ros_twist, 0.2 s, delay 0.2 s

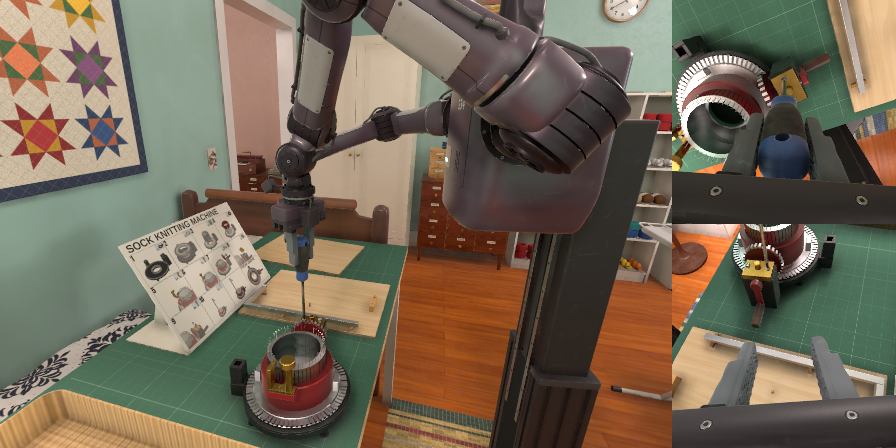R 493 -218 223, -13 75 -64, 99 17 0, 44. L 433 -9 262, -2 0 -100, -58 -81 1, 33. Base. Camera 284 657 560, 11 -94 -32, -99 -11 0

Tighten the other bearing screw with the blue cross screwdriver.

right_twist: {linear: {x: 0.000, y: 0.000, z: 0.000}, angular: {x: 0.00, y: 0.00, z: 0.00}}
right_gripper: {position: 0.044}
left_twist: {linear: {x: -0.003, y: 0.000, z: 0.013}, angular: {x: 0.00, y: 0.00, z: 0.00}}
left_gripper: {position: 0.000}
cmd_vel: {linear: {x: 0.000, y: 0.000}, angular: {z: 0.00}}
